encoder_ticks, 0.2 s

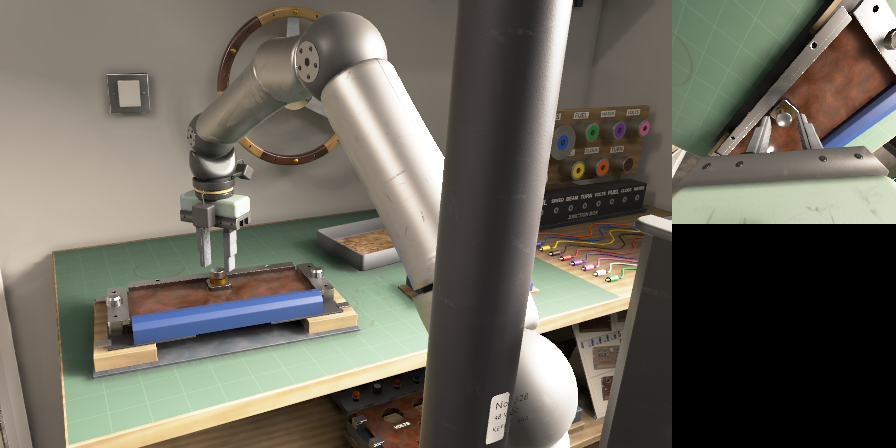R joints -14 36 -3 81 2 62 59, 619 126 946, 0 0 -100, -74 -67 0, 38. Torso joints 469. Base. Camera -287 352 1333, 84 -43 -32, -44 -90 2
1889,2462,2018,2974,2070,2754,2715,38,469,0,0,2048

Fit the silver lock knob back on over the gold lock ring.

1888,2433,2016,2952,2069,2806,2715,38,469,0,0,2048
